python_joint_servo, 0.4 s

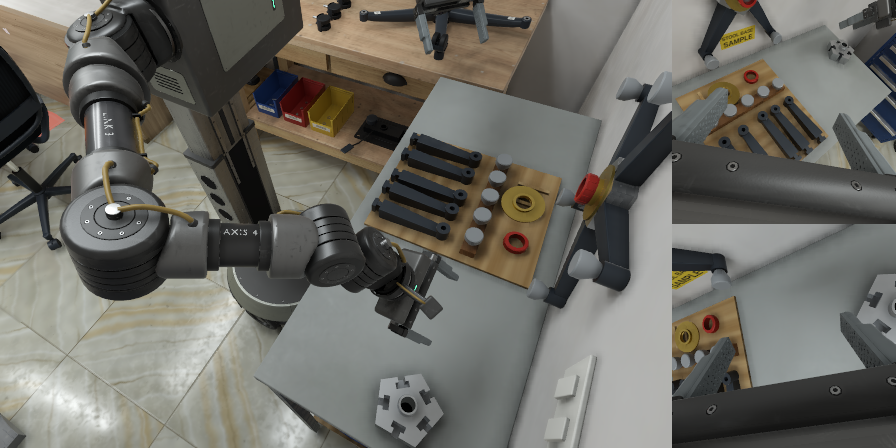R joints 92 45 -110 92 -36 -11 -43, 678 -286 219, 54 27 -80, 2 -95 -31, 110. L joints 71 58 -51 138 -64 -17 -63, 500 190 389, 57 -59 -58, -71 -71 3, 110. Torso joints 915. Camera 693 -576 884, -32 45 -83, 87 50 -7
right.servo_j([1.612, 0.794, -1.926, 1.603, -0.624, -0.194, -0.742])
right.gripper.move(0.110)
left.servo_j([1.233, 1.013, -0.886, 2.406, -1.120, -0.293, -1.107])
left.gripper.move(0.110)
torso.move(0.915)

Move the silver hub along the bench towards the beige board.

right.servo_j([1.555, 0.753, -2.160, 1.434, -0.516, -0.364, -0.780])
left.servo_j([1.225, 1.015, -0.886, 2.406, -1.115, -0.296, -1.113])
torso.move(0.917)
